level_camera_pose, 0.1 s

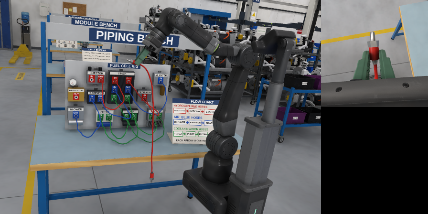R -77 173 1153, -54 83 -14, -26 0 97, 15. Base. Camera 753, 3 30 95, 99 -11 0
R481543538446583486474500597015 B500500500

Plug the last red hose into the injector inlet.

R481543538446583486474500597000 B501500500
